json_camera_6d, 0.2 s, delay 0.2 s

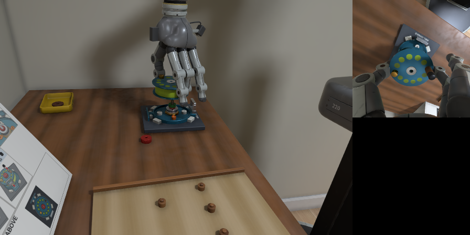R -14 -90 689, -5 88 46, 58 41 -71, 86, tips 0 -59 176, 30 96 176, 0 50 178, -30 97 175. Base. Camera 1143, 5 -89 -46
{"arm": {"position": [-0.014, -0.090, 0.689], "rotation": [0.815, -0.229, 0.532, 0.577, 0.406, -0.709], "gripper": 0.086, "thumb": [0.000, -0.059, 0.176], "index": [0.030, 0.096, 0.176], "middle": [0.000, 0.050, 0.178], "ring": [-0.030, 0.097, 0.175]}, "base": [0.000, 0.000, 0.000]}

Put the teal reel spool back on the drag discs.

{"arm": {"position": [-0.008, -0.087, 0.690], "rotation": [0.805, -0.240, 0.542, 0.591, 0.395, -0.703], "gripper": 0.068, "thumb": [0.000, -0.046, 0.176], "index": [0.030, 0.095, 0.176], "middle": [0.000, 0.030, 0.176], "ring": [-0.030, 0.095, 0.176]}, "base": [0.000, 0.000, 0.000]}
